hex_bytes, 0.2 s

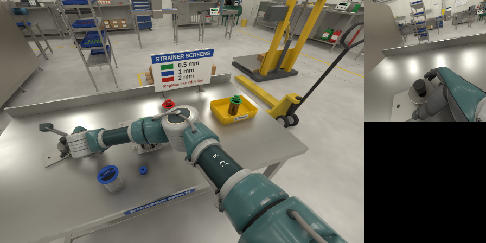R -462 486 390, -72 69 -4, -5 0 100, 89, tips 15 -5 124, 24 98 126, 6 99 125, -10 41 66, -21 39 59. Base. Camera 517, 0 68 74, 100 0 0

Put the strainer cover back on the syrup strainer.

7F780782580080080014A800800800800800800800800800800800800800800800800800800
